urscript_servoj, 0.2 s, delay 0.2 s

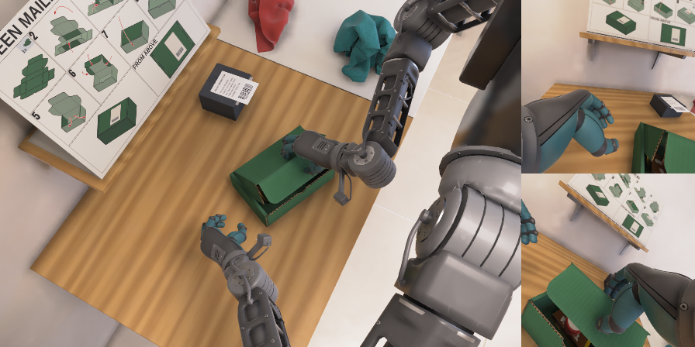R joints 35 15 -98 108 -21 -104 102, 347 36 171, 31 -6 -95, 94 -16 31, 44, tips 16 17 124, 23 76 125, 6 76 125, -10 41 66. L joints 8 73 -59 113 -24 -14 138, 411 241 161, 12 -66 -74, -98 -20 1, 28, tips 16 -26 124, 24 -69 125, 7 -69 125, -10 -40 66. Torso joints 554. Base. Camera 161 483 1138, 23 -36 -91, -88 -47 -4
servoj([0.6027, 0.2551, -1.7092, 1.8786, -0.3744, -1.8081, 1.7729]) # right
rq_move(137) # right
set_thumb([0.016, 0.017, 0.124]) # right
set_index([0.023, 0.076, 0.125]) # right
set_middle([0.006, 0.076, 0.125]) # right
set_ring([-0.010, 0.041, 0.066]) # right
servoj([0.1480, 1.2686, -1.0235, 1.9779, -0.4228, -0.2443, 2.4130]) # left
rq_move(181) # left
set_thumb([0.016, -0.026, 0.124]) # left
set_index([0.024, -0.069, 0.125]) # left
set_middle([0.007, -0.069, 0.125]) # left
set_ring([-0.010, -0.040, 0.066]) # left
set_torso([0.554])
set_base([0.000, 0.000, 0.0000])

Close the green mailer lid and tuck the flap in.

servoj([0.5457, 0.2089, -1.7856, 1.7534, -0.6036, -1.8343, 1.8335]) # right
rq_move(140) # right
set_thumb([0.015, 0.018, 0.124]) # right
set_ring([-0.010, 0.040, 0.065]) # right
servoj([0.1469, 1.2672, -1.0230, 1.9773, -0.4243, -0.2449, 2.4146]) # left
rq_move(182) # left
set_index([0.024, -0.068, 0.126]) # left
set_middle([0.006, -0.069, 0.125]) # left
set_ring([-0.010, -0.040, 0.065]) # left
